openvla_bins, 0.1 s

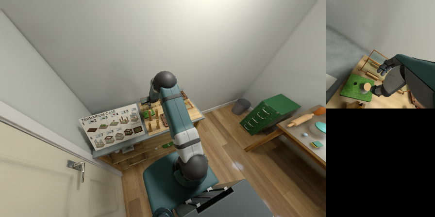R -132 -30 1029, -10 65 75, -23 -75 62, 41, tips 15 18 124, 24 74 125, 6 75 125. Base. Head -23 51. Camera 1762, 0 -63 -78

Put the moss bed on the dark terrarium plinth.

127 134 136 128 128 128 108 127 127 128 128 130 128 128 130 128 128 128 128 128 128
